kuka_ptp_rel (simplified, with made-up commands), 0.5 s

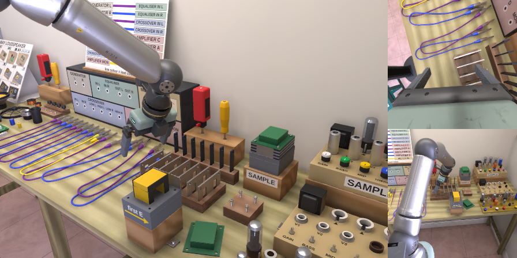R joints 26 37 1 93 27 63 -118, 554 -144 143, 4 44 -90, 98 -21 -6, 110. Torso joints 514. Camera 22 -727 539, 72 56 -41, 61 -79 -3

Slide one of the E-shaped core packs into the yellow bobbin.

PTP_REL {A1 -2.10, A2 12.02, A3 4.63, A4 -11.19, A5 -1.09, A6 0.51, A7 -6.52}
